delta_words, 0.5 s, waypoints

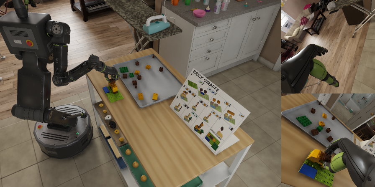R -197 974 1168, 0 100 1, 88 -1 47, 26, tips 14 27 124, 23 67 125, 7 68 125, -10 43 56, -22 42 51. L -898 735 1792, 0 100 0, -20 0 -98, 96, tips 15 12 123, 21 -106 124, 4 -106 125, -13 -107 122, -28 -104 102. Base. Camera 1070, 0 69 73, 100 0 0

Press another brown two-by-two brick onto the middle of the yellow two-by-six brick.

R down 8 away 3 tipnear 1 tipleft 1 close 15t504530489i498484495m499485495r500500500l500500500 L right 0 B500500500
